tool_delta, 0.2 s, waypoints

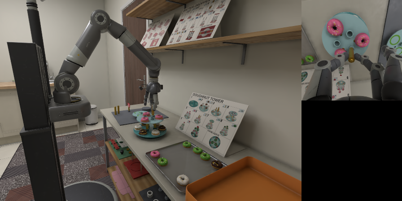R 18 303 1047, -1 100 4, -30 -4 95, 13, tips 0 -20 175, 30 95 176, 0 16 177, -30 95 176. Base. Camera 1246, 0 24 97, 100 0 0

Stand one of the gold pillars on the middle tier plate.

R501499509500500500487t500508497i500500500m500487495r500500500 B500500500
